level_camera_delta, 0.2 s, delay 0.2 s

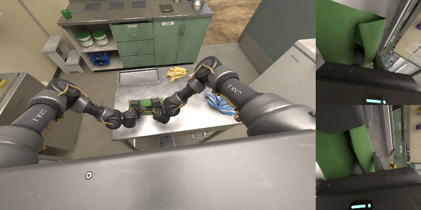R -41 666 412, -29 54 79, -5 -83 56, 27. L -124 666 401, 13 55 82, -6 -82 56, 26. Base. Head -7 60. Camera 1536, 0 87 50, 100 0 0

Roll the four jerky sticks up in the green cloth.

R500502500500500500497 L500501501500500500498 B500500500
